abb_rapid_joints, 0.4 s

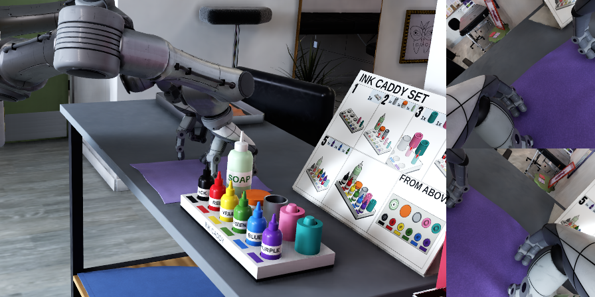R joints 67 111 -82 111 -90 46 -152, 467 -500 21, -17 2 -98, 97 -15 -17, 40, tips 14 23 134, 25 79 135, 7 79 135, -11 43 71. L joints 109 -1 -90 85 75 -71 99, 504 -316 21, -16 4 -99, -95 25 17, 40, tips 14 -22 134, 26 -79 135, 7 -79 135, -11 -44 72. Torso joints 561. Base. Camera -344 -1547 525, 58 76 -31, 81 -59 6
T_ROB_R: MoveAbsJ [67.4,111.2,-82.3,111.1,-90.0,46.3,-151.8], vmax, fine, tool0;
T_ROB_R: g_MoveTo 40.2;
T_ROB_R: Set_thumb [14.0,22.5,134.0];
T_ROB_R: Set_index [25.4,78.6,135.2];
T_ROB_R: Set_middle [7.0,79.2,134.9];
T_ROB_R: Set_ring [-10.6,43.5,71.1];
T_ROB_L: MoveAbsJ [108.6,-0.8,-89.5,85.4,74.9,-71.2,98.8], vmax, fine, tool0;
T_ROB_L: g_MoveTo 40.1;
T_ROB_L: Set_thumb [14.0,-22.5,134.0];
T_ROB_L: Set_index [26.0,-78.8,135.1];
T_ROB_L: Set_middle [7.2,-78.8,135.1];
T_ROB_L: Set_ring [-10.6,-43.9,71.8];
Set_torso [561.2];
Set_base [0.0,0.0,0.0];

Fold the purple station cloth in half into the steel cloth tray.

T_ROB_R: MoveAbsJ [67.2,111.8,-82.4,111.8,-90.1,46.1,-151.6], vmax, fine, tool0;
T_ROB_R: g_MoveTo 40.5;
T_ROB_R: Set_thumb [14.1,22.7,134.0];
T_ROB_R: Set_index [25.3,79.0,135.2];
T_ROB_R: Set_middle [7.0,79.3,134.9];
T_ROB_R: Set_ring [-10.6,43.8,71.0];
T_ROB_L: MoveAbsJ [108.5,-0.7,-89.5,86.2,75.0,-71.5,99.4], vmax, fine, tool0;
T_ROB_L: g_MoveTo 40.6;
T_ROB_L: Set_thumb [14.1,-22.5,134.0];
T_ROB_L: Set_index [25.0,-78.8,135.1];
T_ROB_L: Set_middle [6.3,-78.8,135.1];
T_ROB_L: Set_ring [-10.6,-43.9,71.9];
